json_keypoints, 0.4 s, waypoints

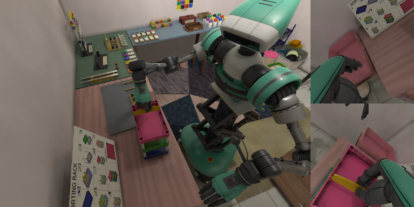R 551 -17 278, 1 2 -100, 12 99 2, 0, tips 16 40 125, 24 53 126, 7 53 125, -11 43 56, -22 42 51. L 426 419 236, 0 -1 -100, -100 1 0, 96, tips 15 12 123, 21 -106 124, 4 -106 125, -13 -107 122, -28 -104 102. Base. Camera 668 486 907, -20 -62 -76, -94 35 -4
{"right": {"points": [549.6, -19.2, 398.2, 549.8, -26.7, 278.0, 552.2, -6.8, 278.5], "thumb": [15.6, 39.5, 124.6], "index": [24.1, 52.7, 125.8], "middle": [6.6, 53.5, 125.4], "ring": [-10.5, 42.6, 55.7], "little": [-22.1, 41.8, 51.1]}, "left": {"points": [426.5, 419.4, 355.6, 368.1, 418.9, 235.8, 484.1, 418.2, 235.4], "thumb": [15.0, 12.0, 123.1], "index": [21.1, -105.7, 124.2], "middle": [4.0, -106.2, 125.3], "ring": [-12.5, -106.9, 121.5], "little": [-28.1, -104.4, 102.2]}, "base": [0.0, 0.0, 0.000]}

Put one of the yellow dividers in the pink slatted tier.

{"right": {"points": [549.7, -17.1, 392.7, 550.2, -24.5, 272.6, 552.5, -4.6, 273.0], "thumb": [17.3, 49.5, 121.5], "index": [22.5, 47.2, 123.5], "middle": [6.1, 49.6, 123.2], "ring": [-10.3, 42.4, 55.6], "little": [-21.5, 41.4, 51.6]}, "left": {"points": [426.3, 419.3, 355.7, 367.9, 418.8, 235.9, 483.9, 418.1, 235.5]}, "base": [0.1, 0.2, 0.000]}
